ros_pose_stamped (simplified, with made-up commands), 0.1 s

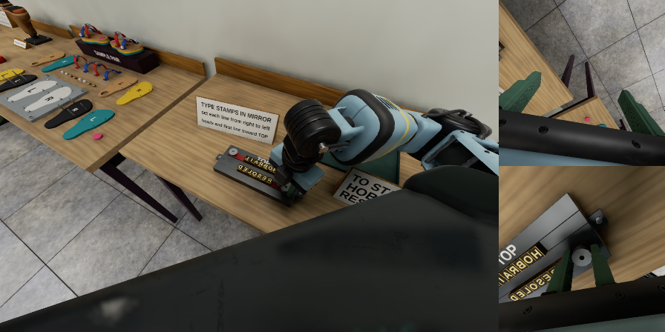R 346 -175 41, 1 0 -100, -93 -36 -1, 25. L 419 284 313, 0 0 -100, 0 100 0, 110. Base. Head -17 56. Camera 182 -22 439, 53 -17 -83, -30 -95 0
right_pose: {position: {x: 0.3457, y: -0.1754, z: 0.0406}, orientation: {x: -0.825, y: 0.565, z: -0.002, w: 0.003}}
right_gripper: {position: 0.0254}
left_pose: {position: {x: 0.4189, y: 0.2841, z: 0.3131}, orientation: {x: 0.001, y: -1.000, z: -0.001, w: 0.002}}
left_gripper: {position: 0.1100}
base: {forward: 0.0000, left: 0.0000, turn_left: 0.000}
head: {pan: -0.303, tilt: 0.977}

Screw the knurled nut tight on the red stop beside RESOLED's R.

right_pose: {position: {x: 0.3454, y: -0.1733, z: 0.0417}, orientation: {x: -0.767, y: 0.642, z: 0.003, w: 0.006}}
right_gripper: {position: 0.0000}
left_pose: {position: {x: 0.4187, y: 0.2846, z: 0.3129}, orientation: {x: 0.001, y: -1.000, z: -0.001, w: 0.001}}
base: {forward: 0.0001, left: -0.0002, turn_left: 0.000}
head: {pan: -0.304, tilt: 0.976}
